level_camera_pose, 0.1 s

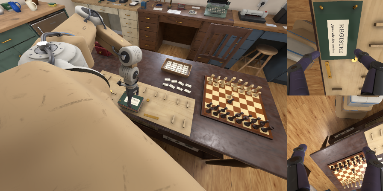R 395 281 -78, 0 100 0, -61 0 79, 126, tips 0 -74 146, 0 74 147. L -62 539 328, 1 100 1, 37 -1 93, 79, tips 0 52 146, 0 -43 145. Base. Head 52 56. Camera 632, 0 83 56, 100 0 0
R599570231500600500439500579126t500500500i500500500 L484635332501600501537499593079t500500500i500500500 B500500500 E500500

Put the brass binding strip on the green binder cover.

L489635328500600501535499594061t500492499i500512486
